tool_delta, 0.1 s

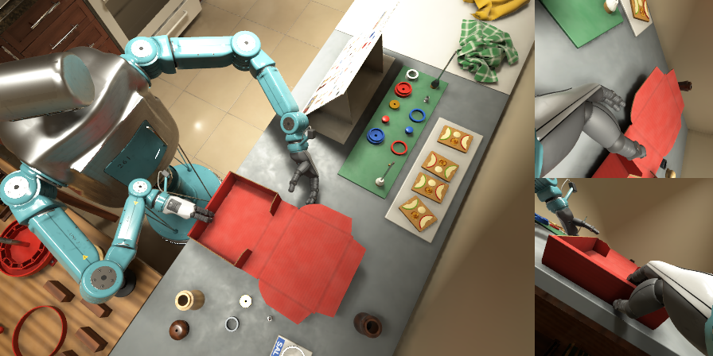R -288 963 242, 58 81 -10, 70 -55 -46, 4, tips 16 38 124, 23 57 125, 5 58 124. L 17 908 286, -30 1 -95, -59 -79 18, 82, tips 15 2 124, 21 -95 125, 4 -95 125. Base. Camera 984, -9 93 35, 100 10 0

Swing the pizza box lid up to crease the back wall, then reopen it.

R500500501500500500496t501521492i497477489m500492496 L508494527500500500499t500500500i500500500m500500500
